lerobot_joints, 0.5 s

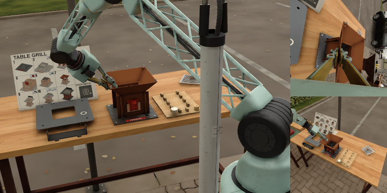R joints -35 51 82 -49 67 58, 872 305 151, 30 -64 -70, -1 -74 67, 4. Torso joints 150. Camera -765 568 852, 88 -23 -42, -27 -96 -5
{"j1.pos": -35.2, "j2.pos": 51.1, "j3.pos": 82.4, "j4.pos": -49.4, "j5.pos": 66.8, "j6.pos": 58.1, "grip.pos": 2, "t1.pos": 149.9}

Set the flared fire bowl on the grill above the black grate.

{"j1.pos": -35.5, "j2.pos": 51.8, "j3.pos": 82.3, "j4.pos": -50.2, "j5.pos": 67.4, "j6.pos": 58.6, "grip.pos": 0, "t1.pos": 150.1}
